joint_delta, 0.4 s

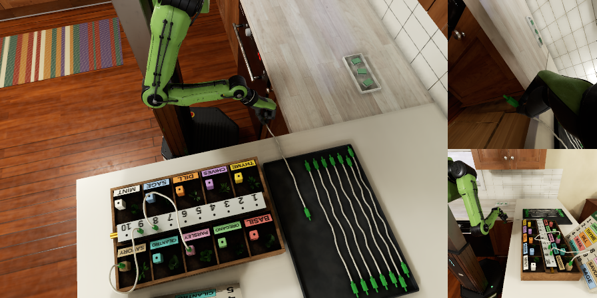R joints -28 17 121 -52 -13, 345 -259 912, 12 -37 -92, 95 32 -1, 0, tips 14 38 125, 16 53 126, 7 44 66, -10 41 59. Torso joints 876. Base. Camera 216 -874 1934, -3 43 -90, 100 3 -2

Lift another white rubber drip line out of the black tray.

R500500500499501515t501488500i499515499m500498507r500499507 B500500500
